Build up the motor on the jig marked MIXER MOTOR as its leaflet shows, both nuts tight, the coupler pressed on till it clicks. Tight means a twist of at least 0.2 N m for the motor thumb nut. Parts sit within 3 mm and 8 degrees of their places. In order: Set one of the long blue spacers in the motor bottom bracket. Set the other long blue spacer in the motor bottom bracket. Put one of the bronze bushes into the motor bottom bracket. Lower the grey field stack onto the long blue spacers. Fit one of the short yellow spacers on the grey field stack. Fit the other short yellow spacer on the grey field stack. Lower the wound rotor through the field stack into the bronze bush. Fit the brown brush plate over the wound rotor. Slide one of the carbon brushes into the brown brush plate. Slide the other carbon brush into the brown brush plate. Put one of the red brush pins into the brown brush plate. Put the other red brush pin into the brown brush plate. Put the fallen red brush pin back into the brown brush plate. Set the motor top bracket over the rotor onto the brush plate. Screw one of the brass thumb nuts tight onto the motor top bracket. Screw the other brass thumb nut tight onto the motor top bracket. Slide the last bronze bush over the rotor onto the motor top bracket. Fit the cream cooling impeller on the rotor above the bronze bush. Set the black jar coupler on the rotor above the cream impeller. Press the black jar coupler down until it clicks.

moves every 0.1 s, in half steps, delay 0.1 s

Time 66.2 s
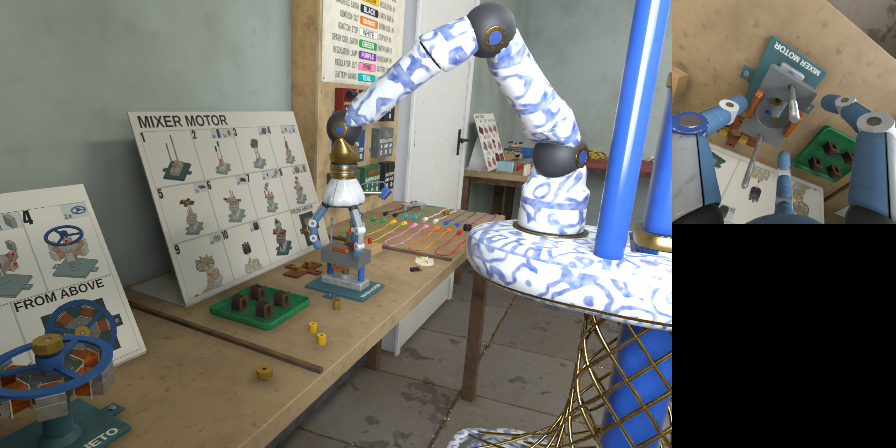C514 R507573504503600503450504414093t500446647i547527647m452527646e569464486

hold
hold
hold
hold
R497480490500494500500t500501500i497499500m503498500
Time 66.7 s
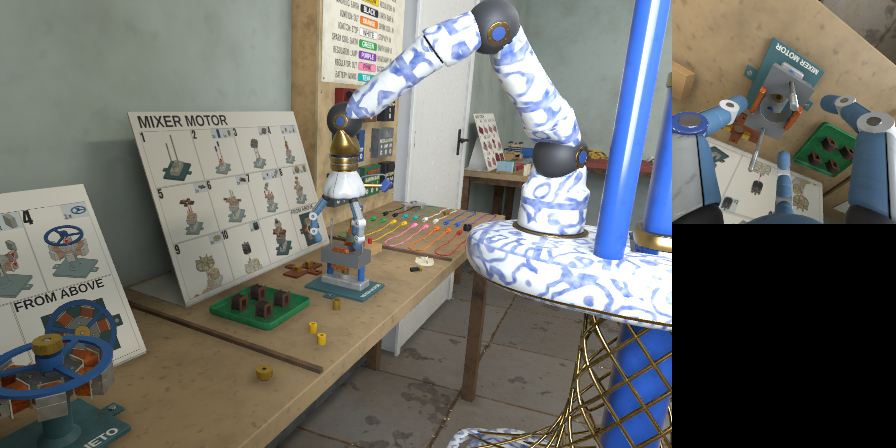C514 R507571504503600503450504414093t500446647i547527646m452527646e571463487

R494466474498488501500t500506500i492496500m508496500e515490490
R489478445498480501500t500511500i489494500m511494500
R480502418498474501500t500511500i490494500m511494500
R476520406498470501500t500512500i490494500m510494500
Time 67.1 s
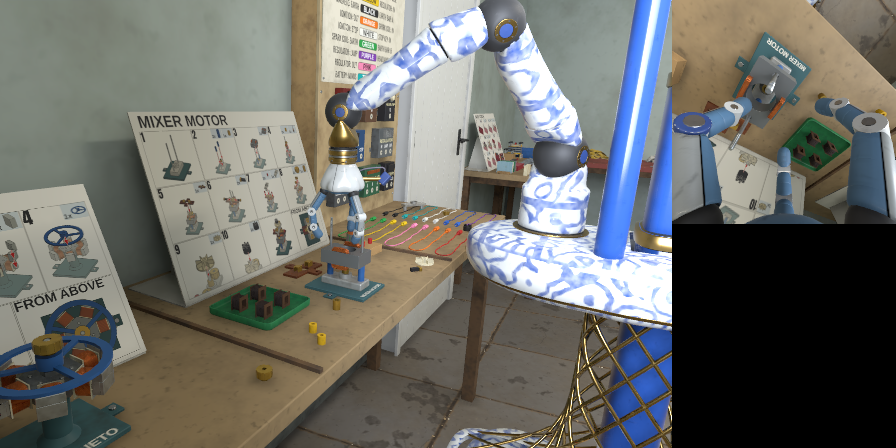C514 R505566496502600502460503409076t500453647i539523646m460523646e573462485

R476528404498468501500t500512500i490494500m510494500
R478532402498468501500t500512500i490494500m510494500
R476534401498468501500t500512500i490494500m510494500e484542461
R478534402497468503500t500512500i490494500m510495500e484546461
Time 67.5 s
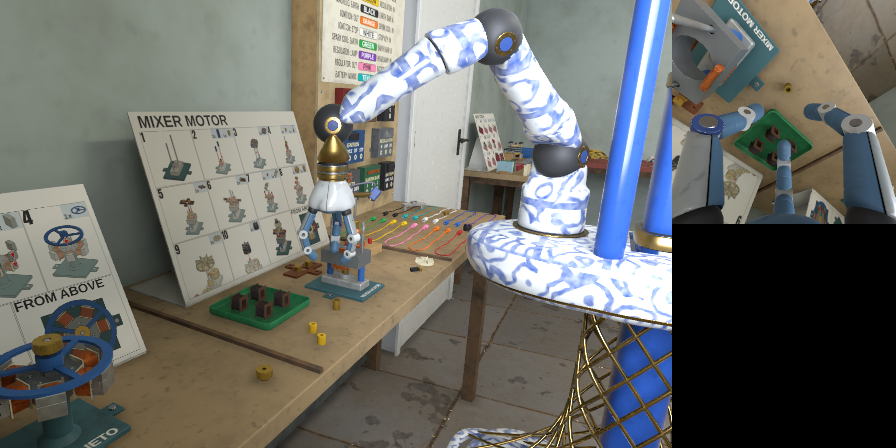C514 R500572475502600502482502402049t500467647i528516647m472516646e570468478

R479536404497468503500t500504499i495497499m505497499
R479542414497470503500t500516494i480489491m519489492
R482548427497474503500t500502500i498499500m502499500
R488548453498482501500t500509497i490494496m510494496
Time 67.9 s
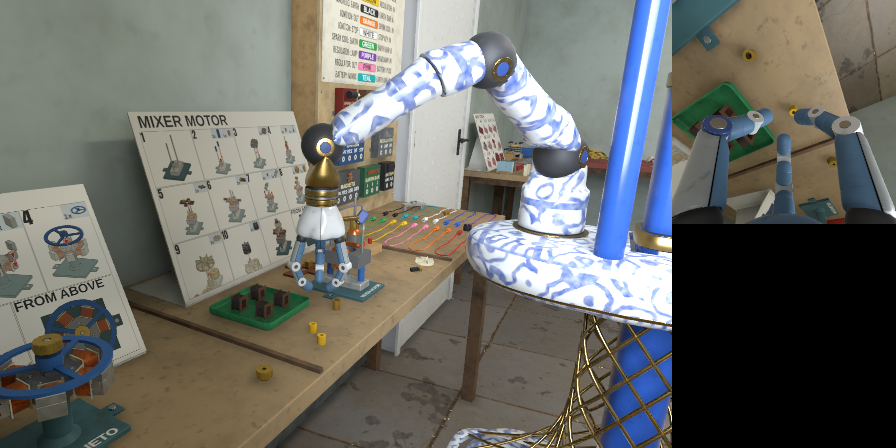C514 R495581456500600501505501400020t500481644i515509643m484509643e566479471

R495542478498488501500t500516493i482489489m518490489
R499524496t500496502i505503503m496503503
R500508500
Rm487508507
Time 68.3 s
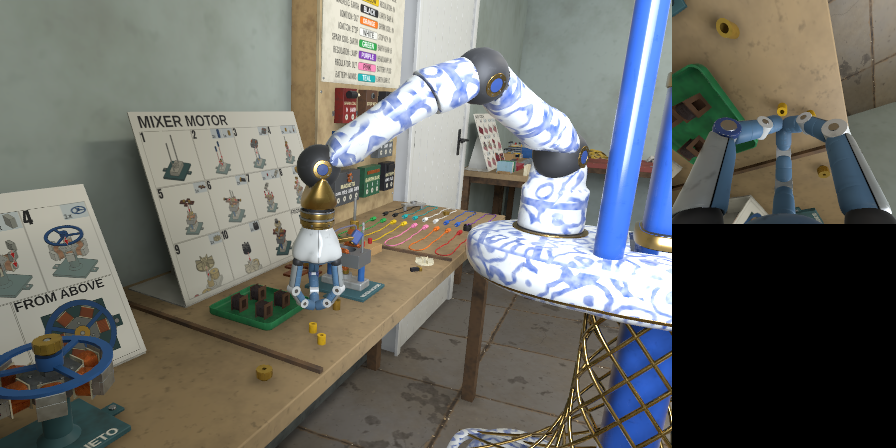C514 R494588451500600500512500401007t500487643i509505642m491505642e563486469

Rt500495502
hold
hold
hold
R498512501
